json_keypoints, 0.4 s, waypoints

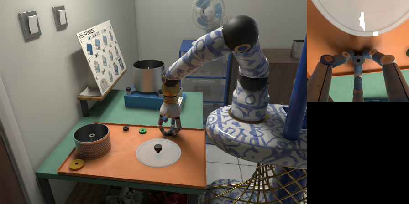R 379 82 20, 0 0 -100, 79 -62 0, 22, tips 0 -17 148, 16 10 148, -18 11 147. Base. Camera 280 945 594, 17 -88 -44, -98 -18 -4
{"arm": {"points": [378.9, 81.8, 139.8, 362.5, 94.6, 19.8, 395.9, 68.4, 19.9], "thumb": [0.0, -17.5, 147.6], "index": [16.4, 9.6, 147.7], "middle": [-18.0, 11.1, 146.9]}, "base": [0.0, 0.0, 0.000]}

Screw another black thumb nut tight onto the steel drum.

{"arm": {"points": [378.2, 77.9, 147.8, 368.0, 85.2, 27.8, 387.9, 69.3, 27.9], "thumb": [0.0, -6.5, 141.8], "index": [1.9, 1.2, 138.8], "middle": [-3.7, 2.6, 139.4]}, "base": [0.0, -0.1, 0.001]}
